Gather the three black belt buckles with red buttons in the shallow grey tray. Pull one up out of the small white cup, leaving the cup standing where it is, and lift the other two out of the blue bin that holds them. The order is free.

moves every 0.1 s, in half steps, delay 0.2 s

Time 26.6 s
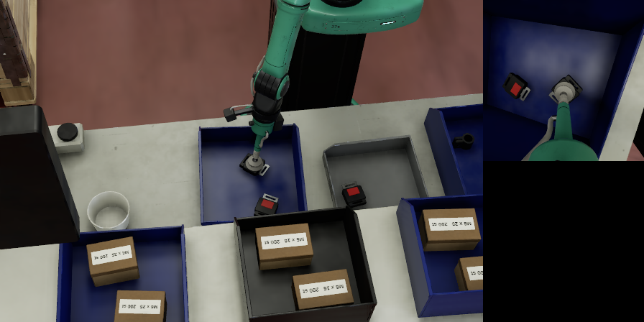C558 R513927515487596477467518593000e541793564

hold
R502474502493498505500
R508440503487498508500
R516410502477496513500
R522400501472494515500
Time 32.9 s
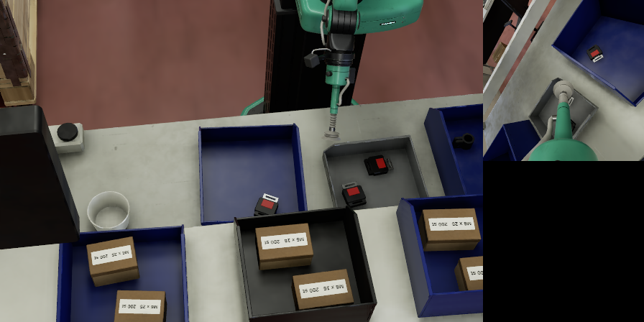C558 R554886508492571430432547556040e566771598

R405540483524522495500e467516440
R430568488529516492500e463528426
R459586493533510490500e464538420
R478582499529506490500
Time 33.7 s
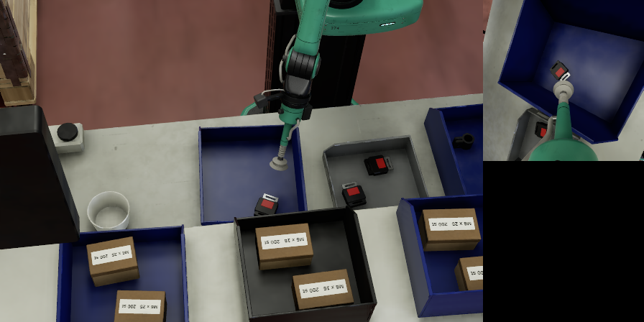C558 R527906502484589458451530582040e554781574

hold
hold
hold
hold
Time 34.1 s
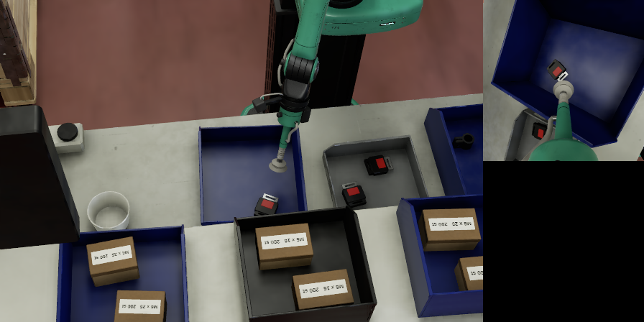C558 R527908502485590459451529582040e553781573

R498498502
R498498504
R500498504
hold
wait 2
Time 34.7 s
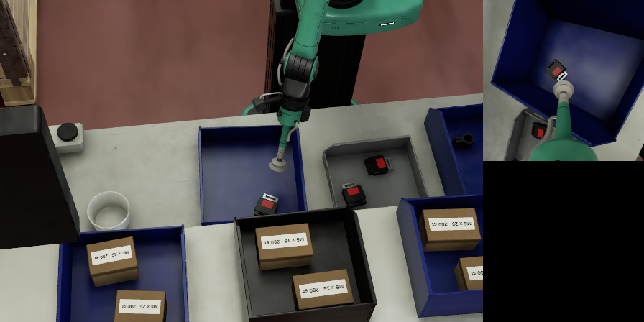C558 R527908503484590459451529582040e553781573

R492514485509500495500
R486530469519500492500
R485542458527500489500
R482546452531500488500
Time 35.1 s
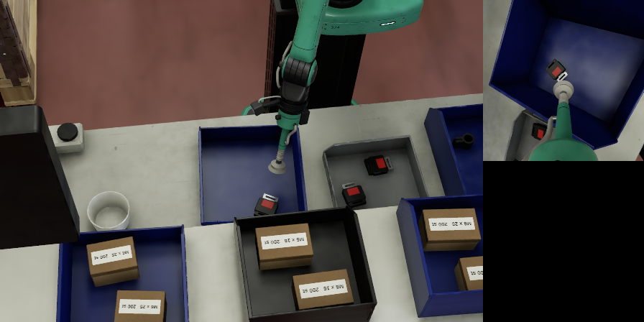C558 R526909501487592463452527584040e553782572

R482548452531500488500
R482546454529500488500
R486542463521500491500
R489536475514500496460
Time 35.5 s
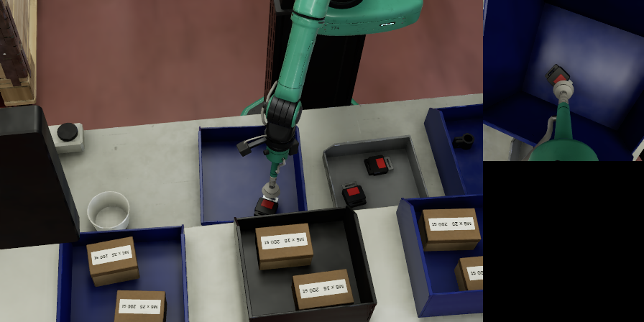C558 R522920491495599485454511588040e547795557

R495528489
R497520494
R500512498
hold
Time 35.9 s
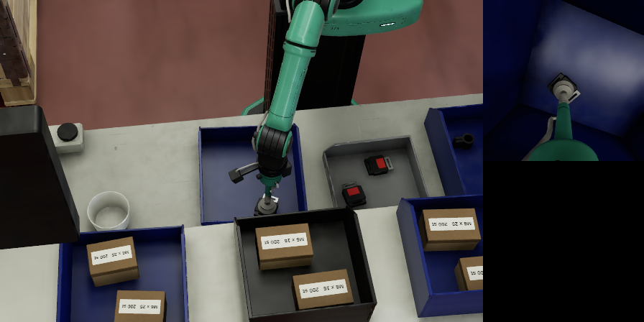C558 R521927485498600494454504589000e544808548

hold
hold
R498508496
hold
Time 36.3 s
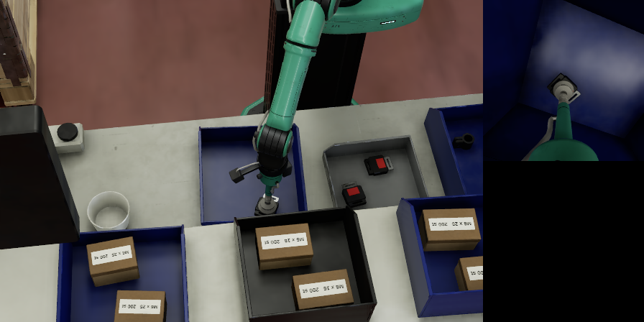C558 R521927486498600494454505589000e544809547

hold
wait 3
R500476502492500501500
R503444506486500504500
R504410503475498509500
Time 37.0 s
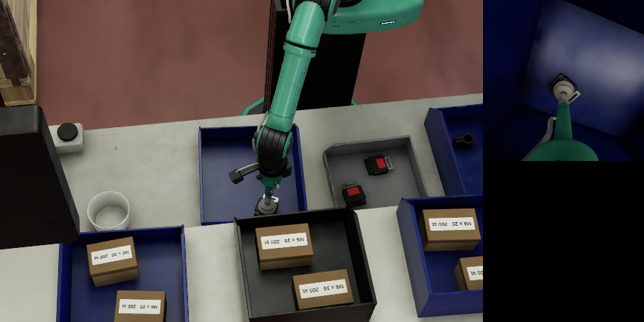C558 R521927486498600494454505589000e544810547

R508400501469498512500
R510396499465498512500
R510398497465498512500
R516404498465496512500
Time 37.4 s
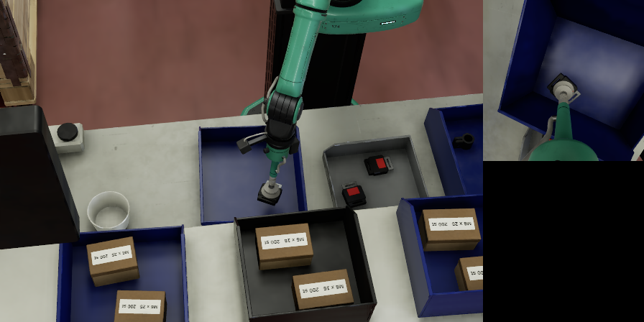C558 R522911487492597478452516586000e548793558

R524412499465494512500
R540426499465492510500
R550440500467490508500
R540468499476490505500
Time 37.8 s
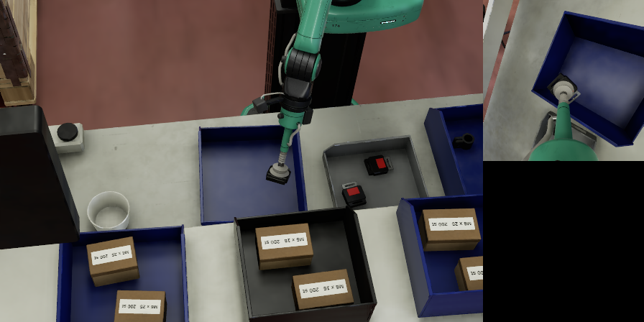C558 R527887488484586451447535577000e555779574

R528490497488494503500
R522500495494494501500
R520500496494496501500
R518498498494496499500
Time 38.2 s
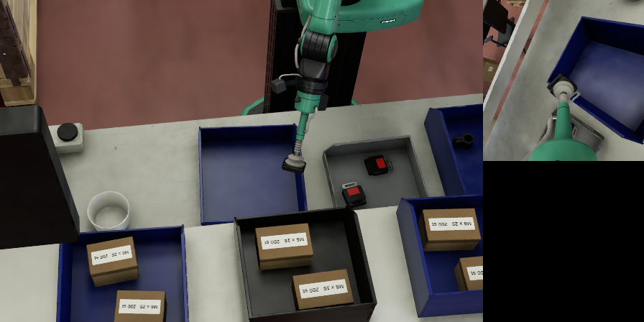C558 R535881489484577439441542569000e560775584

R518500500494496499500
R518498498492494501500
R518500498492494501500
R516500498
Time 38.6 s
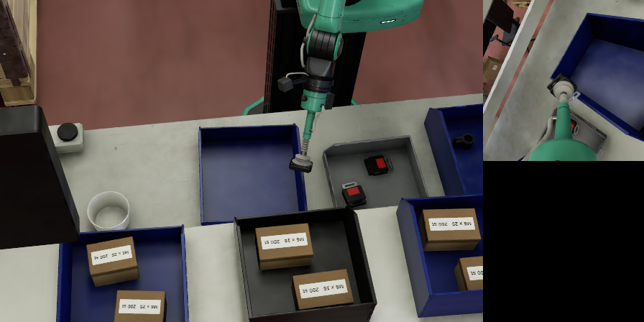C558 R539881489485575436439544566000e562776587

R512500501494496501500
R514502500494496501500
R534502500492492499500
R569500502490484499500
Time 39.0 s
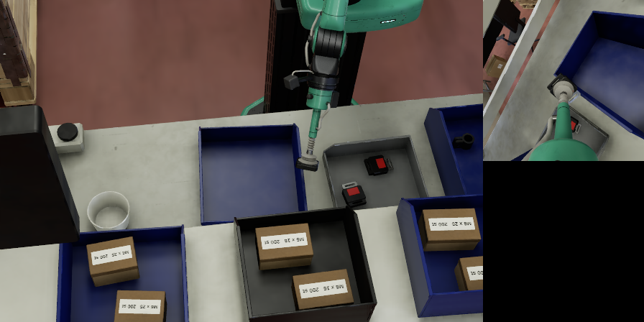C558 R542881490486573433437546562000e563777589

R598500508488476501500e521498538
R610502511492474501500e520494530
R608514511500474500500
R604528508506474499500
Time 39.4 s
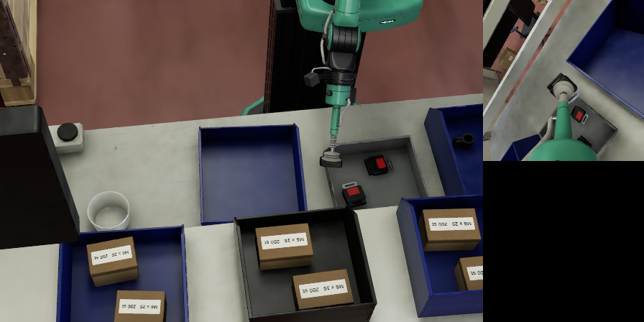C558 R558881491494568427429549551000e566777592

R598548508512474499500
R593560507514476500500
R587568506516478500500
R582574508516480502500
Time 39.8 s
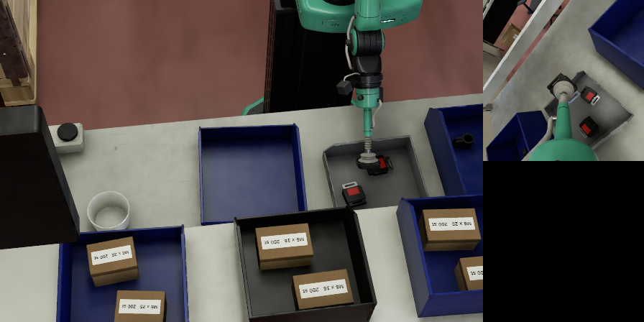C558 R580888493507573432421546540000e569777590

R573570507516482502500
R557558507514486502500
R539540503508490501500
R518518502
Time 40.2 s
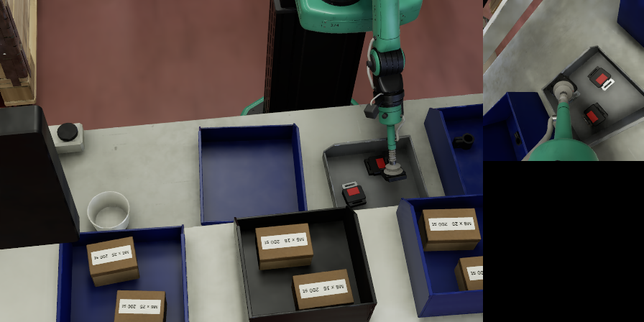C558 R595901495513580442415540535000e575783579

hold
R500500498
hold
hold
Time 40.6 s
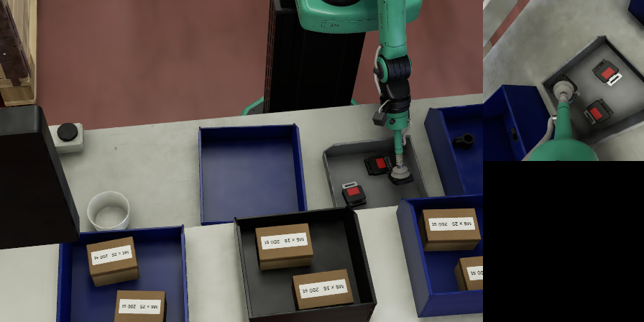C558 R600906496515583446414538533000e578785575

hold
hold
R497502494
R497502492
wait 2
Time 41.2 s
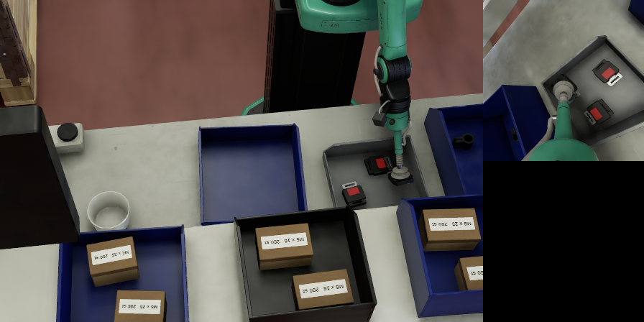C558 R600906496515583446414538533000e578786575

R500500496
hold
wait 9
R500520496510500503500
R502538496519500504500
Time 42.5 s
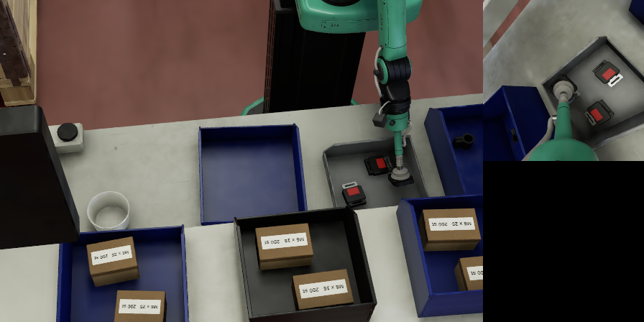C558 R600906495515583446414538533000e578786575

R502538496519500504500
R498526496512500503500
R494518497508500503500
R492516497508500503500
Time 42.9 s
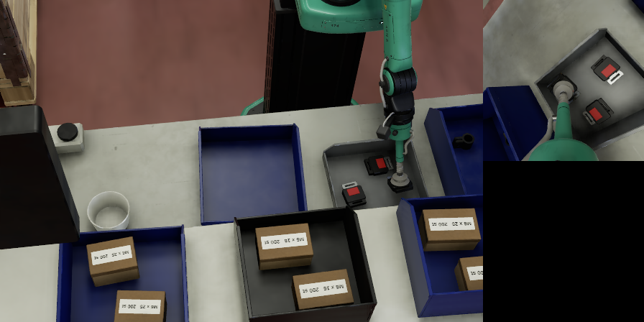C558 R601912495512588455413531537000e580788569

R498518496508500501500
R502520498508500499500
R502520498508498501500
R500526498512498503500
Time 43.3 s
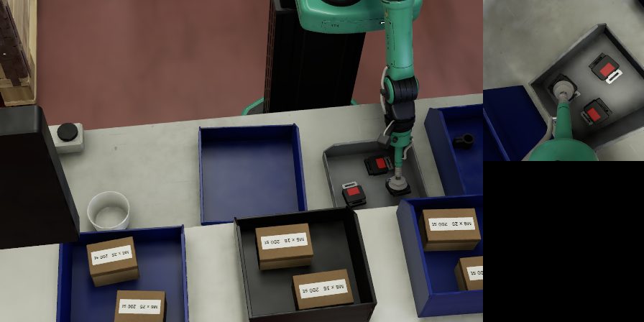C558 R600917495511592462412526540000e581790565

R500540496519500506500
R498546498519502506500
R498538498510500503500
R500524498504500502530
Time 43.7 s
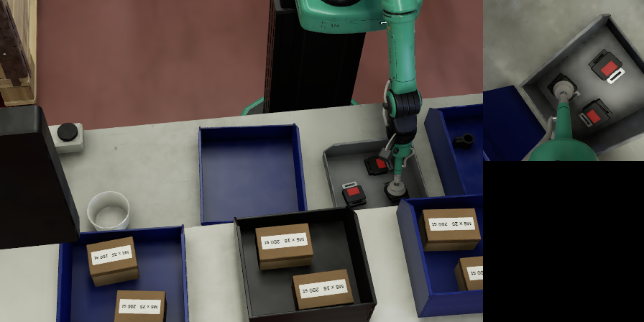C558 R600922495509595471411520541000e582795560

hold
R498512502
hold
hold
